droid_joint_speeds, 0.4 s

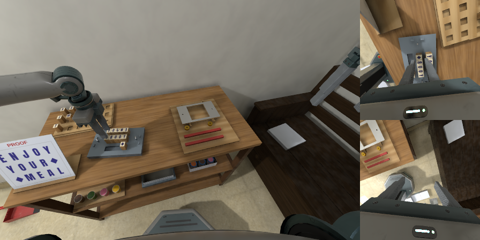R joints 123 82 -89 121 -68 115 -119, 388 -473 325, 0 0 -100, -30 -96 0, 102. L joints 97 58 -103 122 89 -82 -24, 502 304 96, 0 0 -100, 100 4 0, 33. Torso joints 665. Base. Camera 131 -6 587, 65 -4 -76, -6 -100 0

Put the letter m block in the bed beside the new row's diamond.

[0.00, 0.00, 0.00, 0.00, 0.00, 0.00, 0.00, 0.21, -0.03, 0.14, 0.02, -0.73, 0.07, -0.01, -0.72, 0.71, 0.002, 0.000, 0.000, 0.000]
